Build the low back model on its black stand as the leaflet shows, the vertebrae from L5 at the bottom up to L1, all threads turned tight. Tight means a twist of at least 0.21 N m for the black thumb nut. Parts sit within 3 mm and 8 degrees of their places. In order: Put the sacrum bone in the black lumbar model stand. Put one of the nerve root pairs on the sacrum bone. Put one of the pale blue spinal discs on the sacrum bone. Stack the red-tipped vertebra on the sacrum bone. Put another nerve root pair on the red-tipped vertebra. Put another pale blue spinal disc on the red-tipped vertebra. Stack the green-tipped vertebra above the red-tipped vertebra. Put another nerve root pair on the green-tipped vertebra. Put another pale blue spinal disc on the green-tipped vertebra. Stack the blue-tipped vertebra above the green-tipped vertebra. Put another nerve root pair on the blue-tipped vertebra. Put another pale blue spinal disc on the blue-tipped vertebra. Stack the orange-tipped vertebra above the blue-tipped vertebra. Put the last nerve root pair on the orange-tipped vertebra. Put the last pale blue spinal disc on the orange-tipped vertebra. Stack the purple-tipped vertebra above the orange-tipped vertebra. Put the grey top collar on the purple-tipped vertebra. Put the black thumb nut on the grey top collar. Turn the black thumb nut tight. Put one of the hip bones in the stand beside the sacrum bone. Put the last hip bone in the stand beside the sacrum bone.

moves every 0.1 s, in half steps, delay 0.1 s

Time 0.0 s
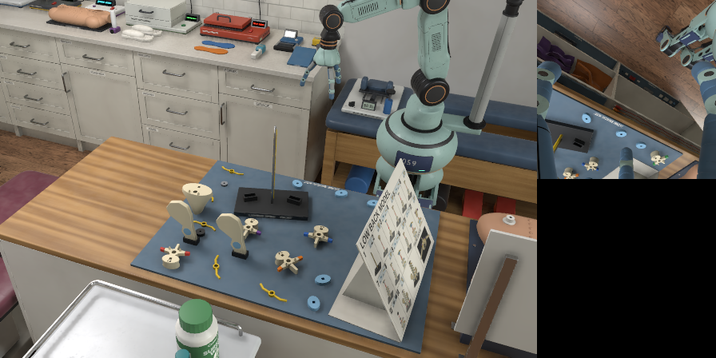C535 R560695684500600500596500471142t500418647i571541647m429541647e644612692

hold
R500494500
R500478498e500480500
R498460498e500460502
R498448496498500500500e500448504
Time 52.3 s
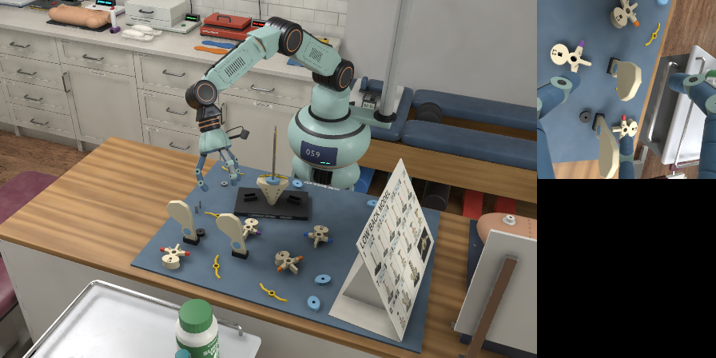C535 R474707545526582449448468421101t500439647i550528647m450529647e516632637

R397518541473510525500t500501500i502501500m498501500
R403532544479512526500t500499500i502501500
R432560535488510521500
R459582522495506512500
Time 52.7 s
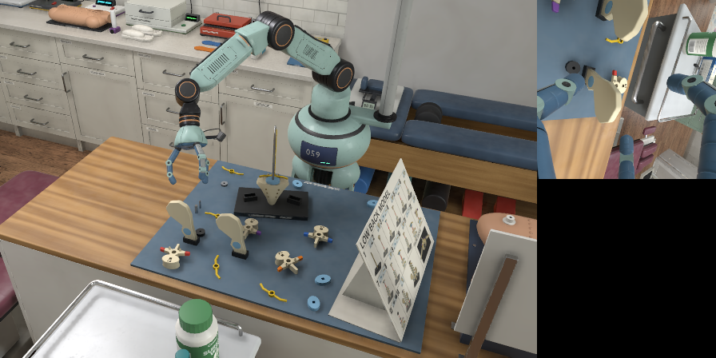C535 R451711553508574433451444433099t500442647i549528647m451529647e510631644

R483580510497504506500
R495558506
R502532504
hold
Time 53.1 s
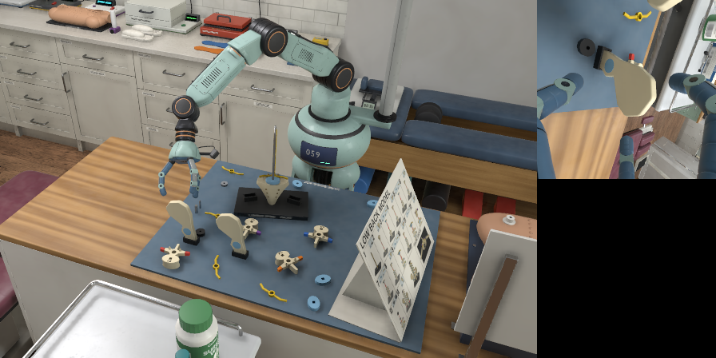C535 R446726556502572430453439436101t500441647i550529647m450529647e505637644

hold
hold
R501512490500500498500
R502524480
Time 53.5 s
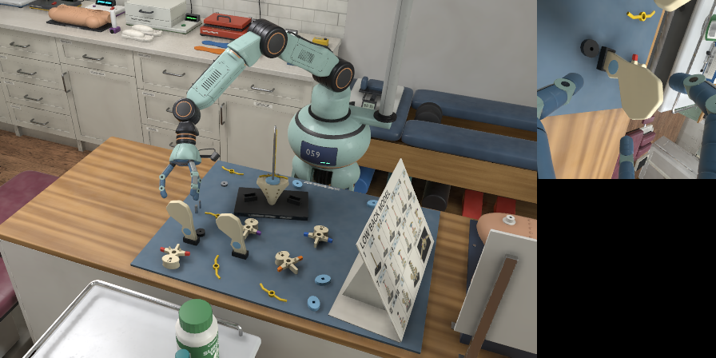C535 R446727556502572431453439436101t500441647i550529647m450529647e505637644

R501530474498500496500
R503528476
R502524478
R502518482
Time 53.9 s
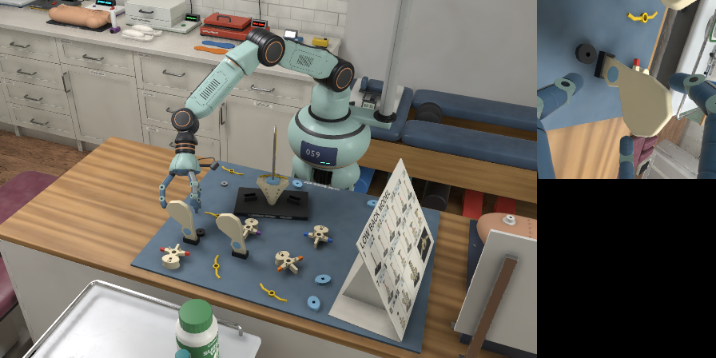C535 R446734551503572430451440436101t500441647i550529647m450529647e503643640

R501512490
hold
hold
Rt500507500i495498500m504498500
Rt500513500i490494500m509495500
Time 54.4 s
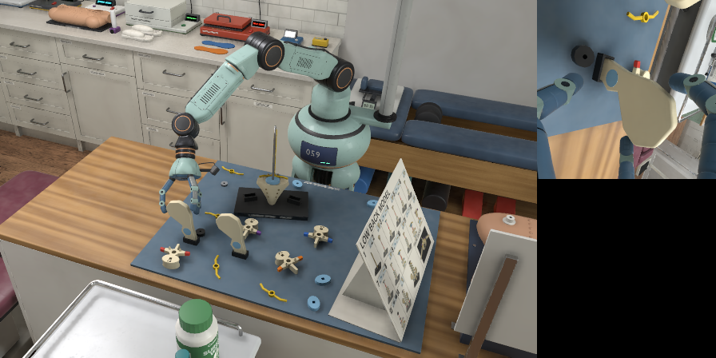C535 R446736549503571430451440436101t500441647i550529647m450529647e503646639

Rm509495500
Rt500507500i491494498m510494498
Rt500504500i500501500m499500500
Rt500500499i498500500m501500500
